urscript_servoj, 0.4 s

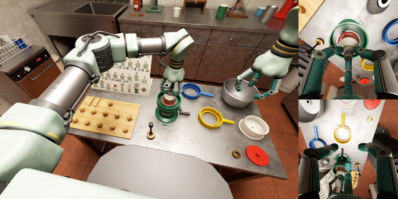R joints 109 50 -99 97 -116 115 35, 503 -300 1069, 0 0 -100, -89 45 0, 54, tips 0 -35 147, 30 17 147, -30 17 146. L joints 91 8 -94 75 -121 106 25, 545 -11 961, 0 0 -100, 99 -16 0, 28, tips 0 23 147, 19 -11 146, -19 -10 146. Torso joints 381. Base. Head 11 50. Camera 103 12 1411, 63 12 -77, 19 -98 0
servoj([1.8982, 0.8794, -1.7300, 1.6965, -2.0190, 1.9995, 0.6128]) # right
rq_move(159) # right
set_thumb([0.000, -0.035, 0.147]) # right
set_index([0.030, 0.017, 0.147]) # right
set_middle([-0.030, 0.017, 0.146]) # right
servoj([1.5958, 0.1310, -1.6325, 1.3132, -2.1171, 1.8432, 0.4324]) # left
rq_move(204) # left
set_thumb([0.000, 0.023, 0.147]) # left
set_index([0.019, -0.011, 0.146]) # left
set_middle([-0.019, -0.010, 0.146]) # left
set_torso([0.381])
set_base([0.000, 0.000, 0.0000])
set_head([0.1874, 0.8736])

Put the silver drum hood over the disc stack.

rq_move(158) # right
servoj([1.7057, 0.1262, -1.6230, 1.2977, -2.0554, 1.9177, 0.3522]) # left
rq_move(160) # left
set_thumb([0.000, 0.034, 0.147]) # left
set_index([0.029, -0.017, 0.146]) # left
set_middle([-0.029, -0.016, 0.146]) # left
set_base([0.000, 0.000, -0.0002])
